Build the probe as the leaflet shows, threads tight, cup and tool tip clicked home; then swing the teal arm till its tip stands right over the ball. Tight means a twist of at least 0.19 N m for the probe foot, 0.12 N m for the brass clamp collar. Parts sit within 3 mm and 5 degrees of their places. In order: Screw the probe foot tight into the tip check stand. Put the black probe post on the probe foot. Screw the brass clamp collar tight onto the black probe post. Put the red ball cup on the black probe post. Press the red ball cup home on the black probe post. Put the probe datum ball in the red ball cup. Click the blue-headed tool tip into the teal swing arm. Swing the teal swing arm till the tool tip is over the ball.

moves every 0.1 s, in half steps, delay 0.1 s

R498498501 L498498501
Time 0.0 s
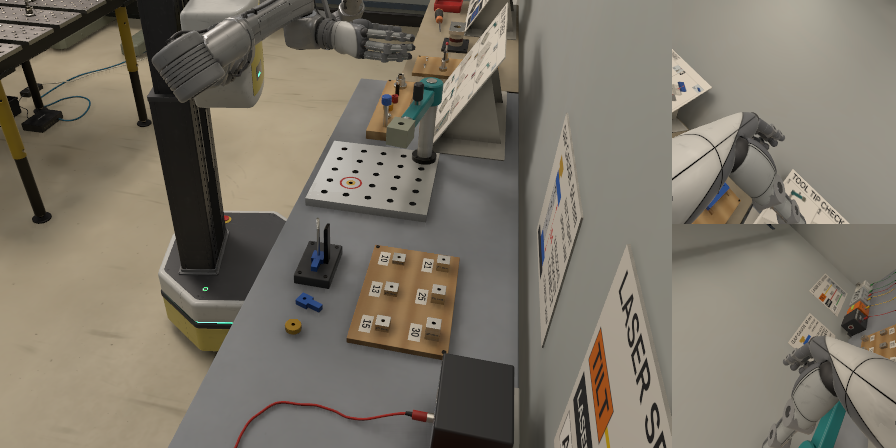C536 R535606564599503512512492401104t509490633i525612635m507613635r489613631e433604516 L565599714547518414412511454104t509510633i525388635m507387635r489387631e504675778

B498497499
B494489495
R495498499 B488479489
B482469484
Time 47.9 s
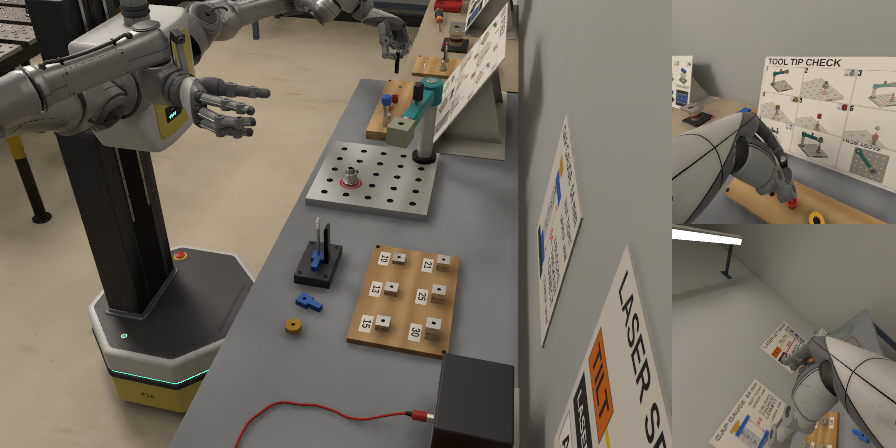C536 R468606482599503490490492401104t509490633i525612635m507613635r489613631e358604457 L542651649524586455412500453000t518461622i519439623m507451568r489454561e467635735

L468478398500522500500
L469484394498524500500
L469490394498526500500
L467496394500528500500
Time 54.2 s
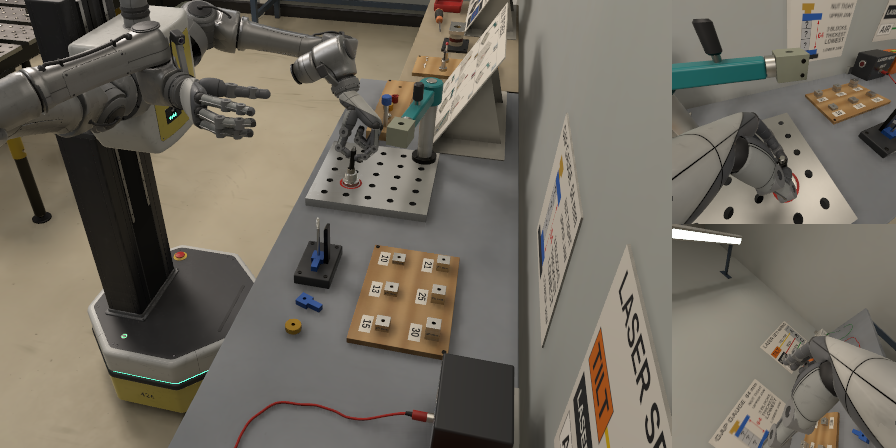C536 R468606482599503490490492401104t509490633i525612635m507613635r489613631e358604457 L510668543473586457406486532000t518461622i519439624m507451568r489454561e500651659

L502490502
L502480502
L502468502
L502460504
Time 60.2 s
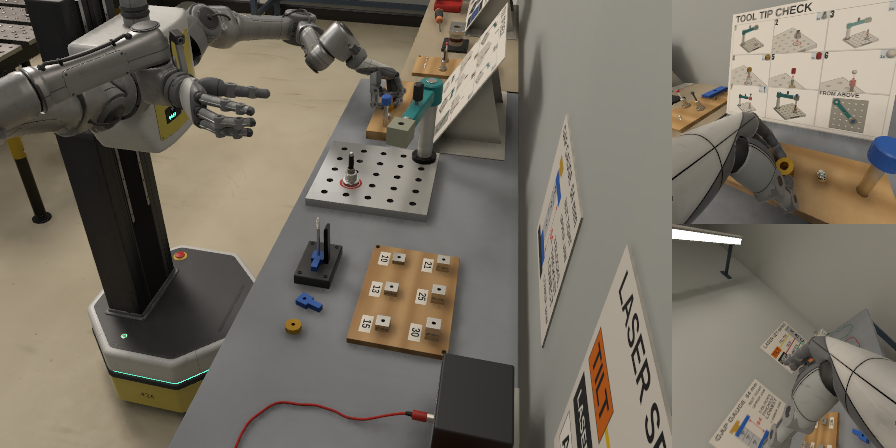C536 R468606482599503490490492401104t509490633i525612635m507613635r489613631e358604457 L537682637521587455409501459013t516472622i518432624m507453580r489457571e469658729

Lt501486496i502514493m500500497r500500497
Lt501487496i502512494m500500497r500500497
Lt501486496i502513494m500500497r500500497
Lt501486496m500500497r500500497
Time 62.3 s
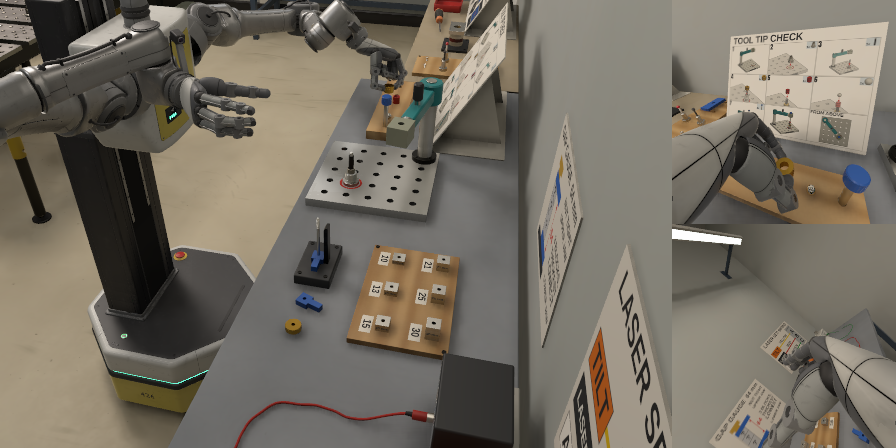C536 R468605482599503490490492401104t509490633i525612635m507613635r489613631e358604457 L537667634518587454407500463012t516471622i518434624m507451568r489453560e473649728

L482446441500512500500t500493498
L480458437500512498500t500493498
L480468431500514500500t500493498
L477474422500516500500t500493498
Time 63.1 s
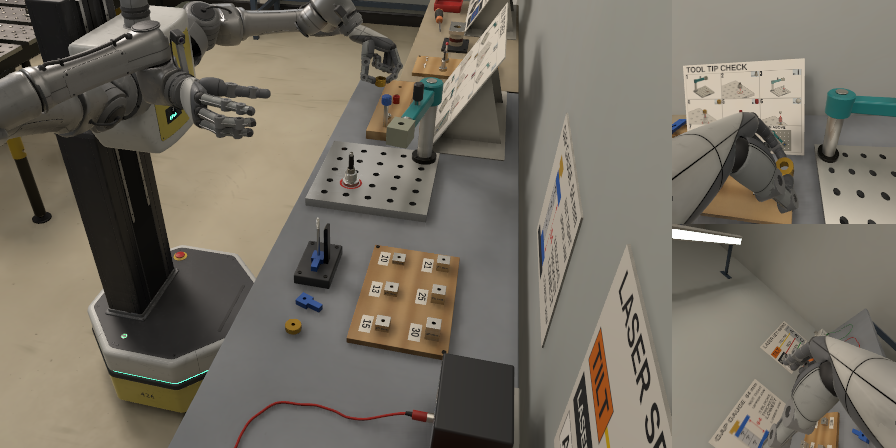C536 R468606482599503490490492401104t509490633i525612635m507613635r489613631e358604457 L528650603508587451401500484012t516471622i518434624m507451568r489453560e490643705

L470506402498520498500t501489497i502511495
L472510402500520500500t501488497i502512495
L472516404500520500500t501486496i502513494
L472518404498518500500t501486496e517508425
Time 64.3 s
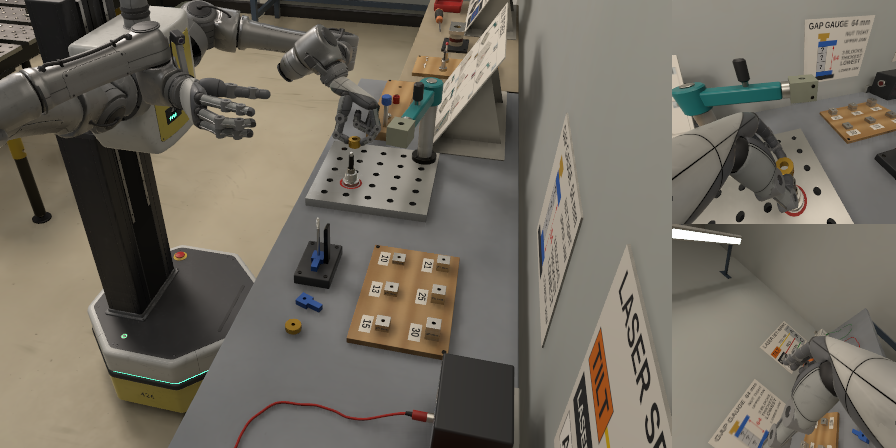C536 R468606482599503490490493401104t509490633i525612635m507613635r489613631e358604457 L512660545491587452402500518011t516470622i518434624m507451568r489453560e501649657

Lt500494499i501506498
Lt500494499
Lt500494498
Lt500494498
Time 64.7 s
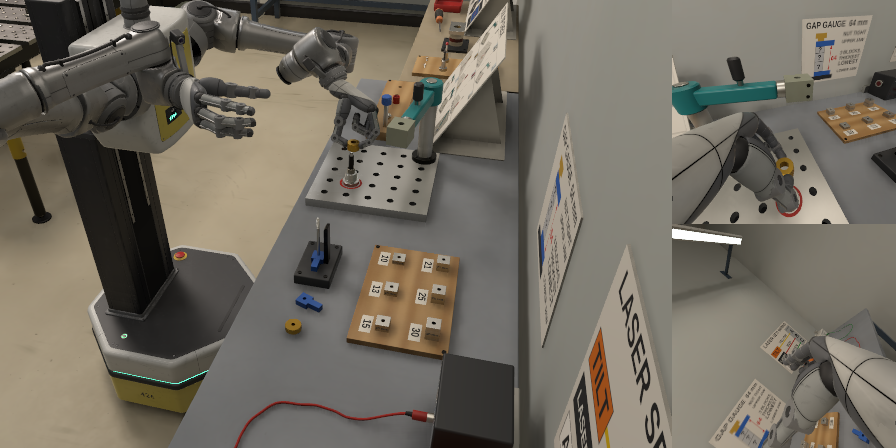C536 R468606482599503490490492401104t509490633i525612635m507613635r489613631e358604457 L511661544491587451402500518012t516471622i518433624m507451568r489453560e500650656

hold
hold
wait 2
L500502502498500498500
L500506502496500498500
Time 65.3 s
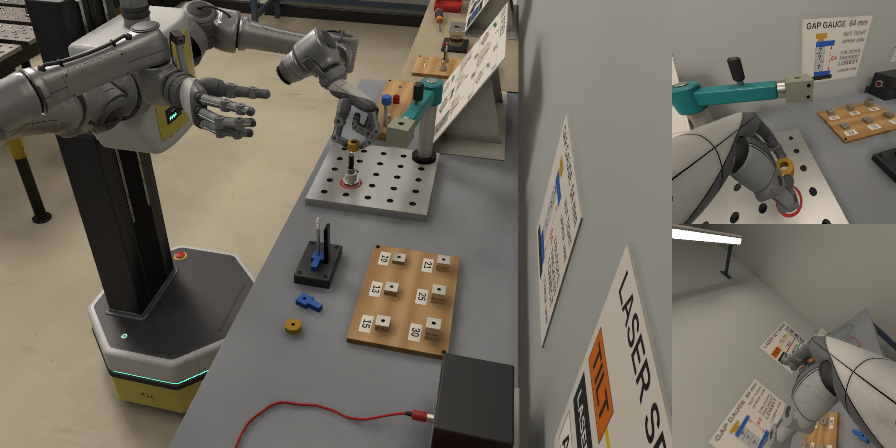C536 R468606482599503490490492401104t509490633i525612635m507613635r489613631e358604457 L511661544492587451402501518012t516471622i518433624m507451568r489453560e500650656

L500508502494500500500
L498510502494500500500
L498510502e498512506
L498510502498500500500e498508504
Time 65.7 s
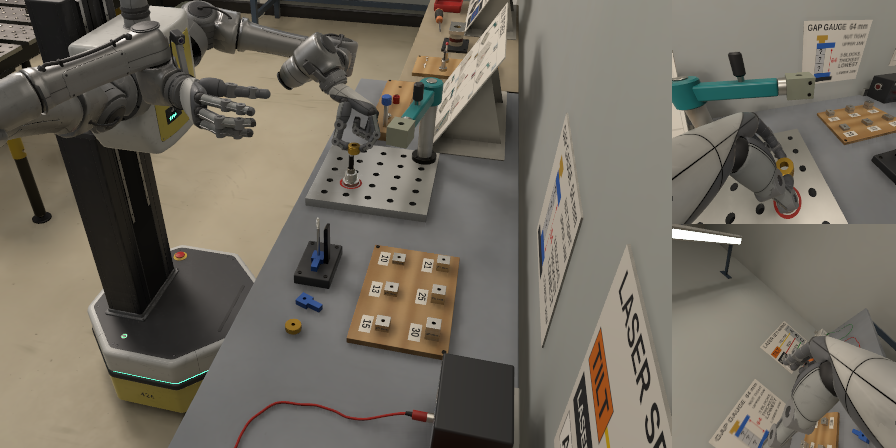C536 R468606482599503490490492401104t509490633i525612635m507613635r489613631e358604457 L512663543492585448402502518012t516471622i518433624m507451568r489453560e500653657

L498510504498500500500e498508504
L498510504e498510502
L500510502e498510500
L498510502e498508498
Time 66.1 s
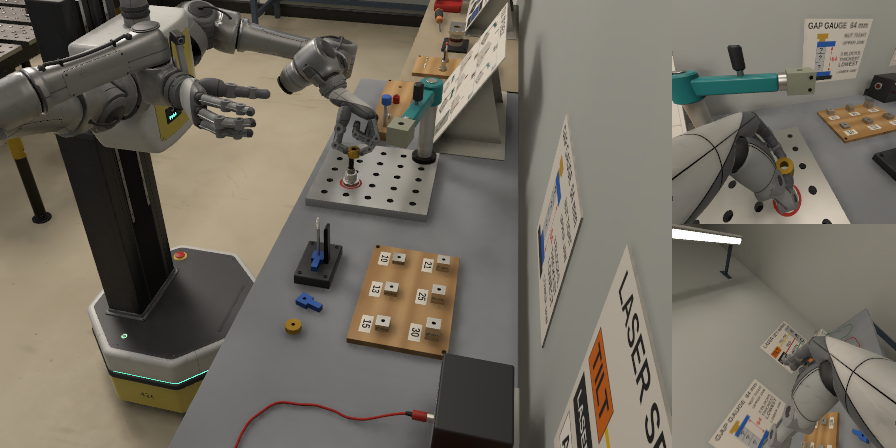C536 R468606482599503490490492401104t509490633i525612635m507613635r489613631e358604457 L512665543492585447402502518012t516471622i518433624m507451568r489453560e500654658

L498512502t500492499i501508497e498508500
L500496502t500491499i501509496
Lt501491498i502509496
Lt501490497
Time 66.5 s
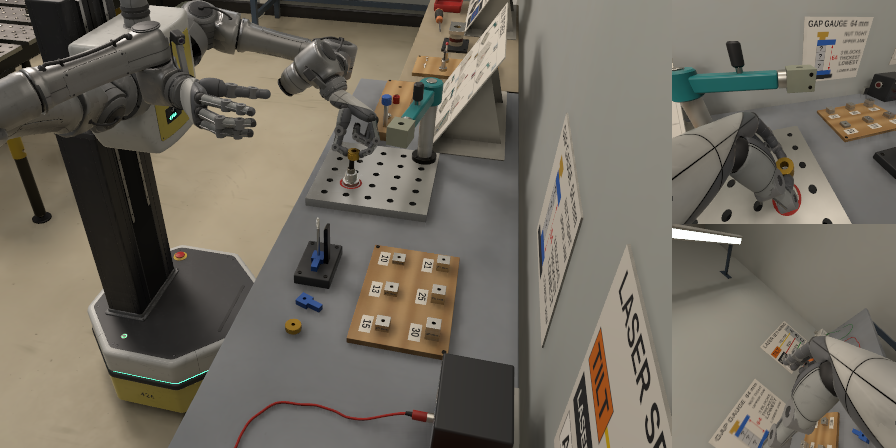C536 R468606482599503490490492401104t509490633i525612635m507613635r489613631e358604457 L512666543492585447402502518012t516471622i518434624m507451568r489453560e499655658

Lt501490497
Lt500491497
Lt500491498
Lt500494499i500506498
L498500504t500494499
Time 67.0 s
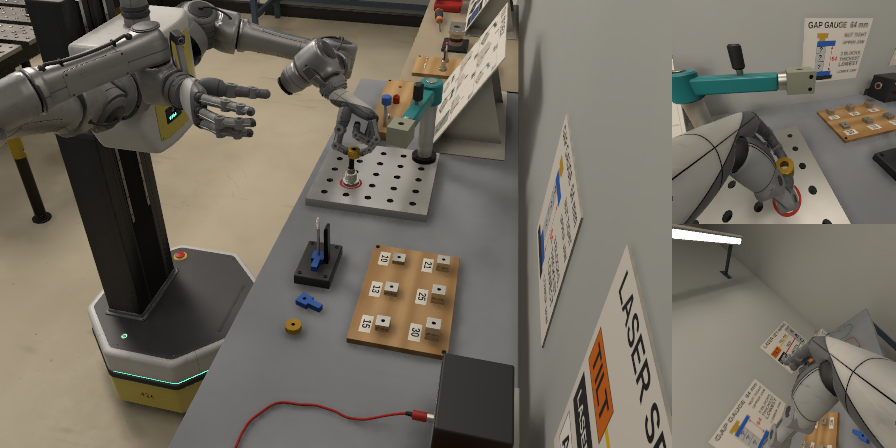C536 R468606482599503490490492401104t509490633i525612635m507613635r489613631e358604457 L512666543492585447402502518012t516471622i519434624m507451568r489453560e499655658

L498504504t500493498
L498508502t500493498
L498510502
L498510502
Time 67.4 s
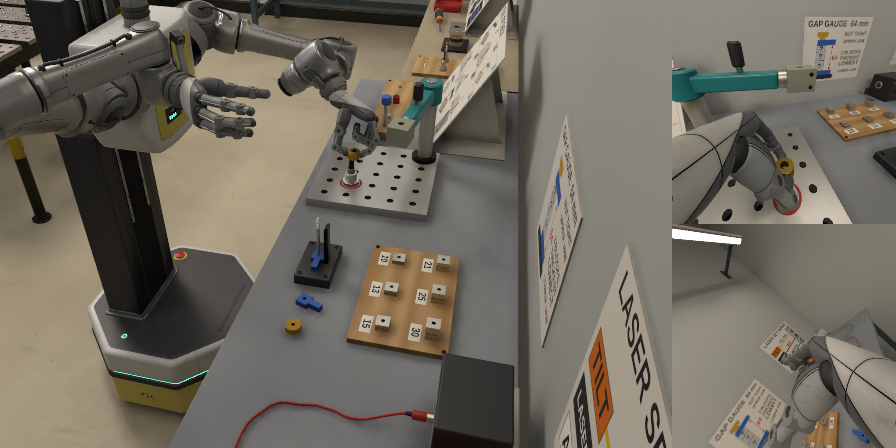C536 R468606482599503490490492401104t509490633i525612635m507613635r489613631e358604457 L512667543492585447402502518012t516471622i518434624m507451568r489453560e499656659

L498510502t500493499i501507497
L500510502t500493499
L500510502t500493498i501506497
L498496502t500491498i501508497
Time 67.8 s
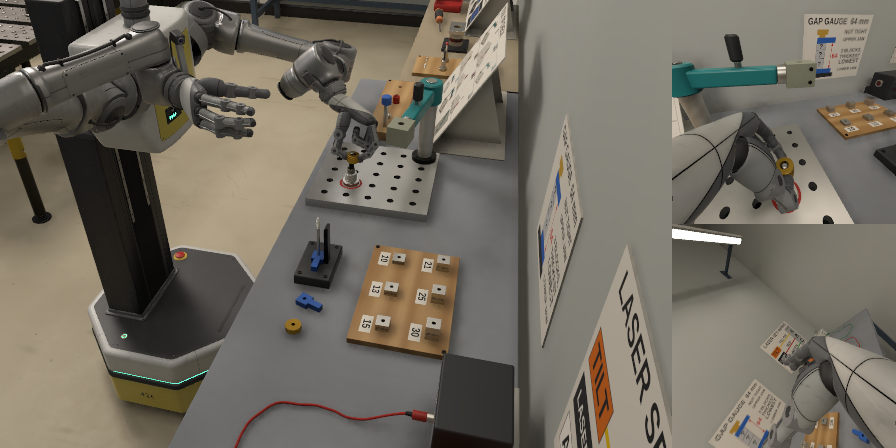C536 R468606482599503490490492401104t509490633i525612635m507613635r489613631e358604457 L511669543492585447402502518012t516471622i518434624m507451568r489453560e499657659

Lt500491498
Lt500491498
Lt500491498
L500498504t500491498
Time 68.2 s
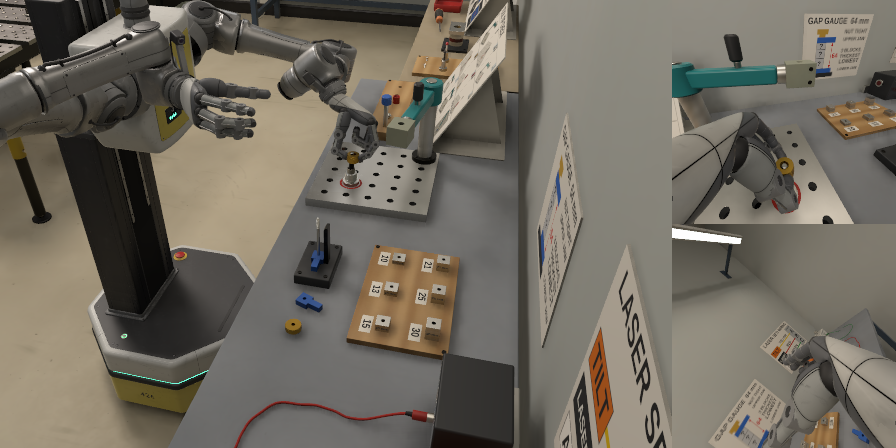C536 R468606482599503490490492401104t509490633i525612635m507613635r489613631e358604457 L511669543492585447402502518012t516471622i518434624m507451568r489453560e499657658

hold
L500494502t500493498i501506497
L500484502t500493498
L498474504t500493499
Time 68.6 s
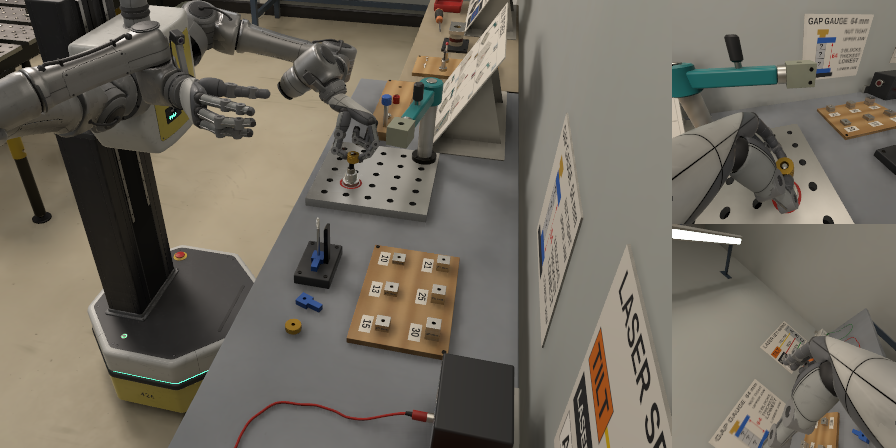C536 R468606482599503490490492401104t509490633i525612635m507613635r489613631e358604457 L511668543492585447402502518012t516471622i518434624m507451568r489453560e499657658

L498470504t500493499i501506498
L498472502t500493499
L498482502t500493498
Lt500493498
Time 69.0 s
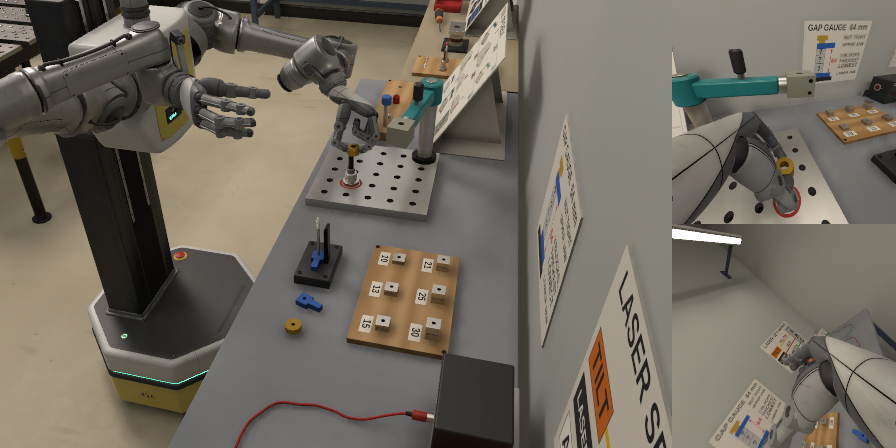C536 R468606482599503490490492401104t509490633i525612635m507613635r489613631e358604457 L511663543492585447402502518012t516471622i518434624m507451568r489453560e500654658

Lt500493498
hold
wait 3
L498500502500500498500
L498502502501500490500
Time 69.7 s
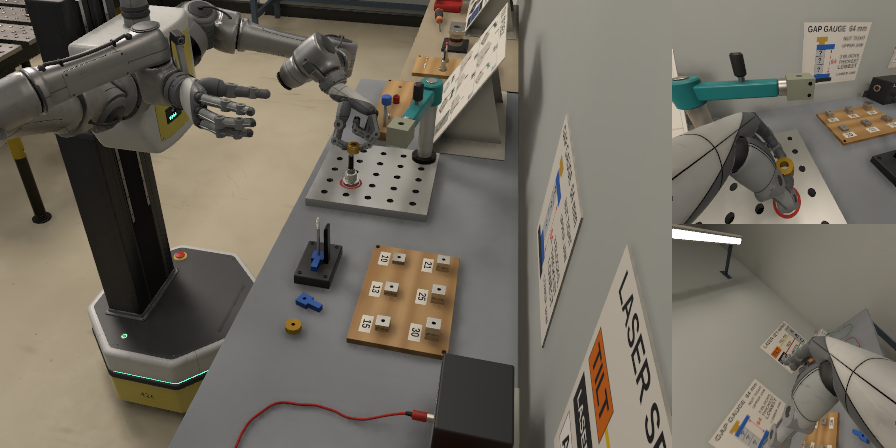C536 R468606482599503490490492401104t509490633i525612635m507613635r489613631e358604457 L511663543492585447402502518012t516471622i518434624m507451568r489453560e500653658

L498506502501500484500
L498510502
L498510502498500496500
L498510502
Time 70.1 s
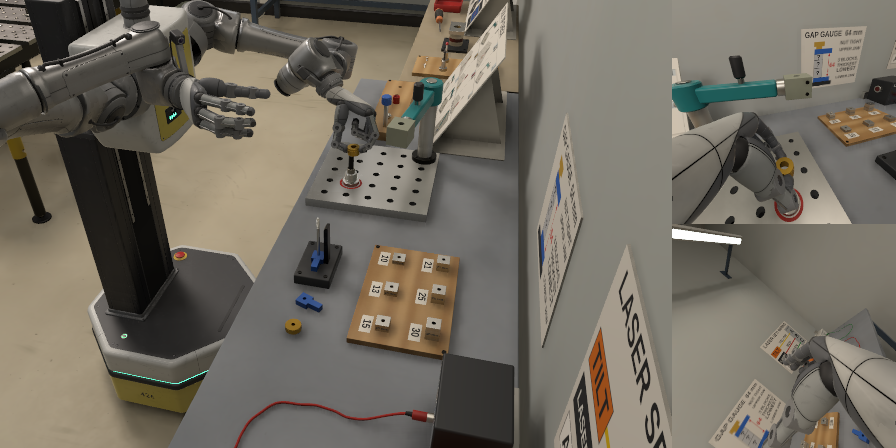C536 R468606482599503490490492401104t509490633i525612635m507613635r489613631e358604457 L511664543499585448402510518012t516471622i518434624m507451568r489453560e499655658

L498510502
L498510502t500493498
L500496502t500491498i501509496
L500494502t500492498
